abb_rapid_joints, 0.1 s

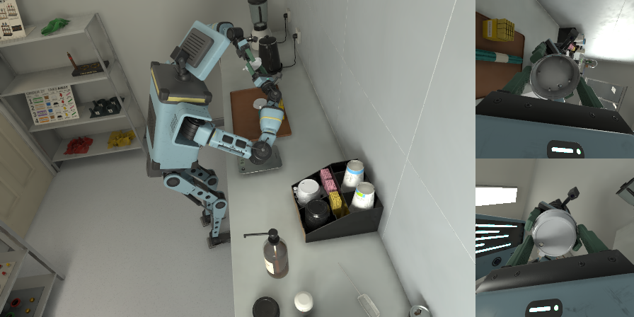R joints 79 31 -49 104 -9 37 -53, 464 -4 342, -13 86 50, 77 40 -49, 87. L joints 141 42 -93 107 134 -41 52, 463 5 347, 13 -86 -50, -19 -51 84, 87. Torso joints 435. Base. Camera 2 -1464 1165, 13 71 -69, 94 -32 -15
T_ROB_R: MoveAbsJ [78.9,30.9,-49.1,104.1,-8.5,37.0,-52.6], vmax, fine, tool0;
T_ROB_R: g_MoveTo 86.8;
T_ROB_L: MoveAbsJ [141.5,41.7,-93.4,107.4,134.4,-40.5,52.3], vmax, fine, tool0;
T_ROB_L: g_MoveTo 86.8;
Set_torso [435.4];
Set_base [0.0,0.0,0.0];

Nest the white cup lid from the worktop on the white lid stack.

T_ROB_R: g_MoveTo 83.8;
T_ROB_L: MoveAbsJ [141.5,41.7,-93.5,107.4,134.4,-40.5,52.3], vmax, fine, tool0;
T_ROB_L: g_MoveTo 86.0;
Set_base [0.0,-0.2,0.0];
